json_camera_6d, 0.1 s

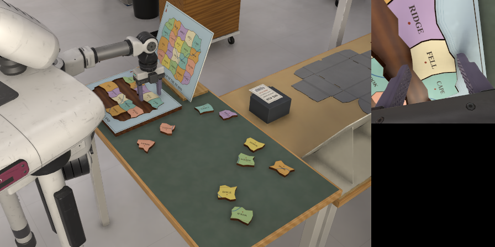R -138 -113 1655, 0 79 62, 86 -32 40, 67. Base. Camera 973, -1 -78 -62
{"arm": {"position": [-0.138, -0.113, 1.655], "rotation": [-0.511, -0.533, 0.675, 0.860, -0.315, 0.402], "gripper": 0.067}, "base": [0.000, 0.000, 0.000]}

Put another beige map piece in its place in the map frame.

{"arm": {"position": [-0.136, -0.121, 1.647], "rotation": [-0.511, -0.533, 0.674, 0.860, -0.315, 0.402], "gripper": 0.067}, "base": [0.000, 0.000, 0.000]}
